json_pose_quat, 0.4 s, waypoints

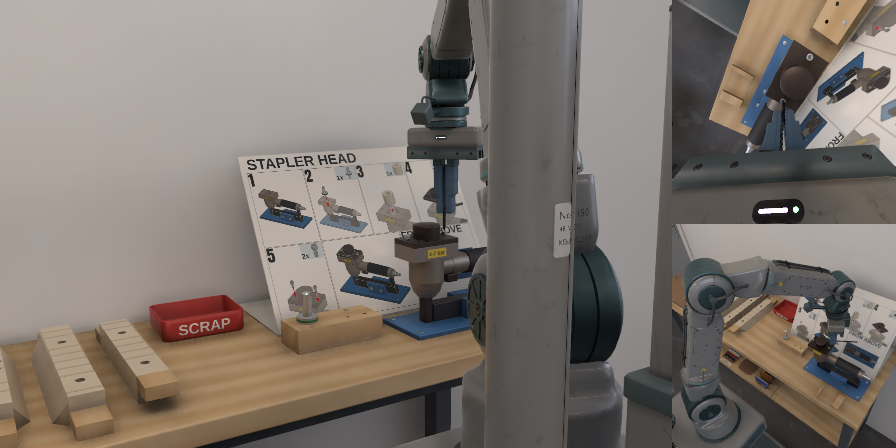R 474 -208 188, -1 0 -100, 82 57 -1, 3. Camera -392 457 355, 87 -47 -18, -48 -88 -3
{"arm": {"position": [0.474, -0.208, 0.188], "rotation": [0.003, -0.465, -0.885, 0.001], "gripper": 0.003}}

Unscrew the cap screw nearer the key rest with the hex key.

{"arm": {"position": [0.465, -0.210, 0.187], "rotation": [0.005, -0.819, -0.574, 0.002], "gripper": 0.000}}
